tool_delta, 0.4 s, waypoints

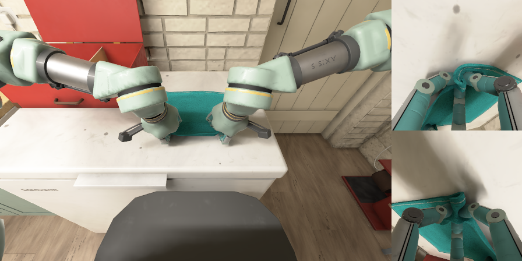R 78 381 343, -6 91 42, -86 17 -48, 8, tips 0 -14 144, 9 5 143, -10 6 143. L -81 379 334, 5 91 41, -88 -16 45, 8, tips 0 18 144, 8 0 146, -10 0 147. Base. Head 0 48. Camera 401, 0 75 67, 100 0 0

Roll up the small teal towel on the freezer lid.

R501500501503494500502t500519488i477486482m524486481 L502500501495494501517t500482490i466515471m537516470 B500500500
